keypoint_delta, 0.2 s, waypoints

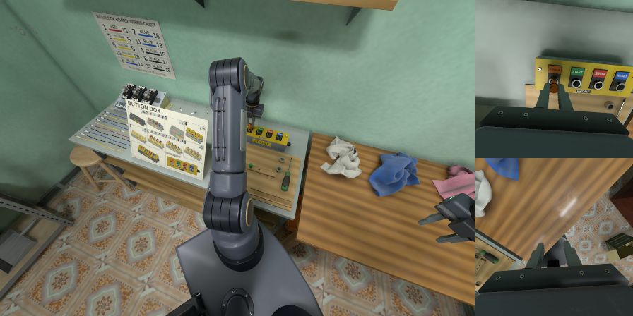R 535 496 103, 0 100 0, 44 0 -90, 39. L 67 639 663, 0 100 0, 94 0 -34, 16. Base. Head 60 55. Camera 1532, 0 82 57, 100 0 0

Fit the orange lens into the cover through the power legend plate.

R500500500 L499505500495500503506500499 B500500500
